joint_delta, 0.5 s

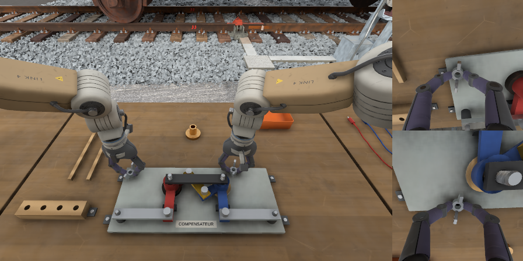R joints 99 2 -121 74 -62 16 78, 440 -122 16, 0 0 -100, 9 100 0, 17, tips 0 -17 145, 0 17 145. L joints 104 18 -127 89 -57 13 -114, 427 212 19, 0 0 -100, -9 -100 0, 17, tips 0 17 145, 0 -16 146. Torso joints 516. Base. Head 0 45. Camera 104 1 534, 70 0 -71, 0 -100 0

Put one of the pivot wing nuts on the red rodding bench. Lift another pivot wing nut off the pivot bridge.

R512495477509523514515486t500521490i500469484 L488503515496489489494486t500478489i500531484 B500500500
